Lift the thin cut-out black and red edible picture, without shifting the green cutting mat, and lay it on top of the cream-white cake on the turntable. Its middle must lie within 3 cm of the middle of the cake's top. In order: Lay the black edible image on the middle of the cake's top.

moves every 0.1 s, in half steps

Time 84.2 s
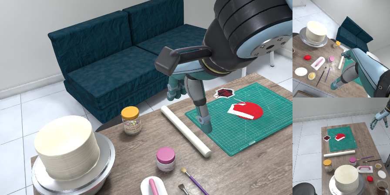C535 R512575344500600500458500591096t515488623i521606624m504606625r487607622l472604602e606477297

R502498499
R507502509t500503501i500497501m500496500r500496500l500497501
R513510525t500505501i500495501m500495500r500495500l500497502
R522520548m500495500r500495500
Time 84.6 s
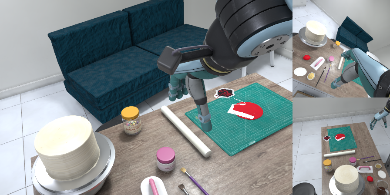C535 R513576346500600500458500591095t515492624i521601625m504602625r488602622l472602604e606477298

R532528568t500503501i500497500m500499500r500497500l500499501
R542538590t500506501i500497500m500499500l500498501
R549544607t500501500i500499500m500498500l500499500
R554550620498498501500t500503500i500499500m500499500l500499501
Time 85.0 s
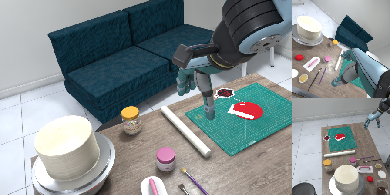C535 R518582359500600500457500590089t515496625i521598625m504601625r488600622l472600605e605477301

R558552627t500498499i500501500m500499500
R561554628l501498501
R561554628501500502500t500498500l501500500
R561554628
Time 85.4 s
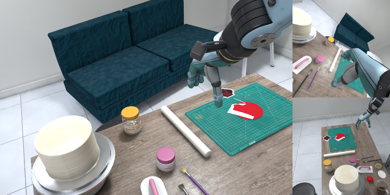C535 R528592381500600499457501590091t515494624i521599625m504600625r488600622l473599605e600478309

R559552629501500502500l500501500
R560552631
R562552630
R560552631
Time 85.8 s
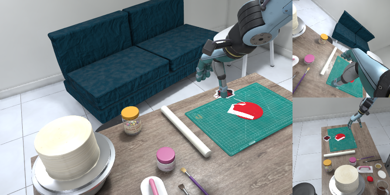C535 R538600402499600498456501590091t515494625i521599625m504600625r488600622l473599605e595482322

R562552630500498500500
R560552631
R562552630
R559552629501500502500
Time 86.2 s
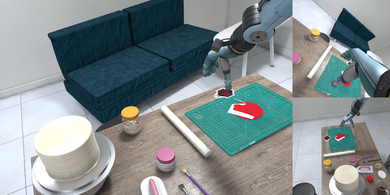C535 R547609423500600498456502590091t515494625i521599625m504600625r488600622l473599605e597489341

R559552629
R559552629499500502500
R560552631
R562554630
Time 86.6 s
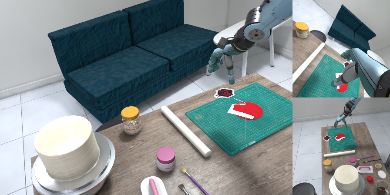C535 R556618444499600497455502589091t515494625i521599625m504600625r488600622l473599605e608500361

R559556629501498502500
R558560625
R557564623e587618594
R557570621
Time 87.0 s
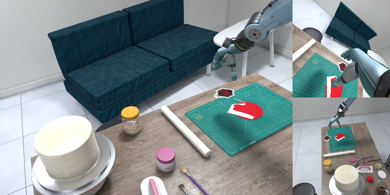C535 R565628464499600497454502589091t515494625i521599625m504600625r488600622l473599605e622516378

R556576619501500502500
R553582614
R552588610
R550592604
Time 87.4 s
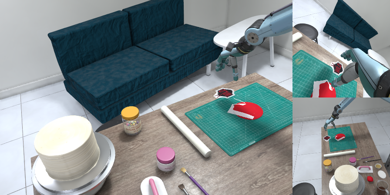C535 R574642483498600496454503589091t515494625i521599625m504600625r488600622l473599605e633539390

R547596599
R541594586
R533586572
R526572555
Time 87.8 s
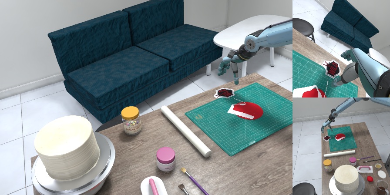C535 R580657497498600496454503589091t515494625i521599625m504600625r488600622l473599605e635562397

R520556540
R513536525
R508520512
R504506505
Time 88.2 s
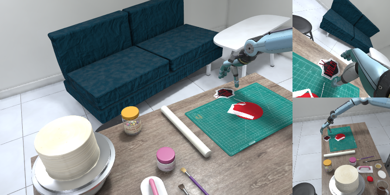C535 R583663501498600496454502589091t515494625i521599625m504600625r488600622l473598605e634573399

hold
hold
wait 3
R499494496
R499492496
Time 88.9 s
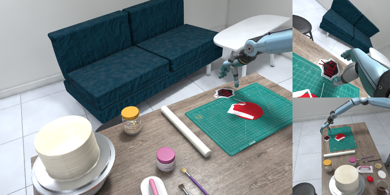C535 R583663502498600497454502589091t515494625i521599625m504600625r488600622l473598605e633574399

hold
R499494496
hold
hold
hold
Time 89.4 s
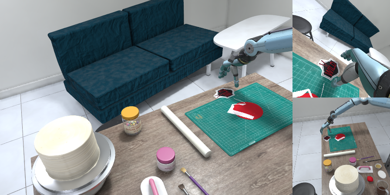C535 R582663501498600497454502589091t515494625i521599625m504600625r488600622l473599605e633573399

R495508495
R488520493
R483538490
R480548489500502500500
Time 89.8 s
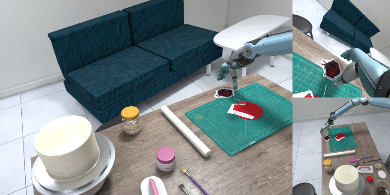C535 R581666501498600497454502589091t515494625i521599625m504600625r488600622l473599605e632574399

R482550488e485530504
R485546490500502500500e487530504
R490536493e490526503
R492530494e492524502
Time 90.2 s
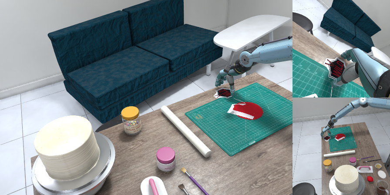C535 R578674499498600496455502589091t515494625i521599625m504600625r488600622l473598605e630579400

hold
hold
hold
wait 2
R499498498
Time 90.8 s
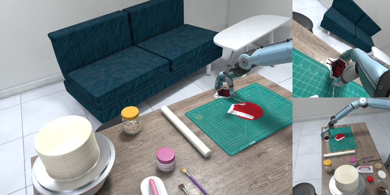C535 R578676499498600496455502589091t515494625i521599625m504600625r488600622l473598605e630581400

R499502498500502500500
R499504498
R499508496
R499508498
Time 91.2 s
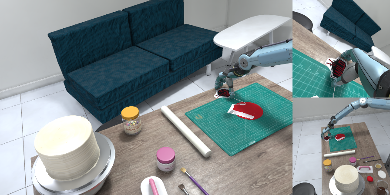C535 R578677499498600496456502590091t515494625i521599625m504600625r488600622l473598605e629581400

R499510498
R499510498
R501496498
hold
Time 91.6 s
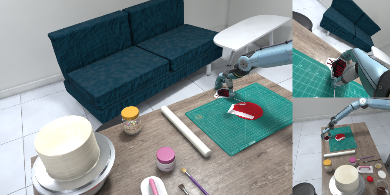C535 R578678499498600497456502590091t515494625i521599625m504599625r488600622l473598605e629582400

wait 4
R499498496
hold
R499500498
Rm500499501
hold
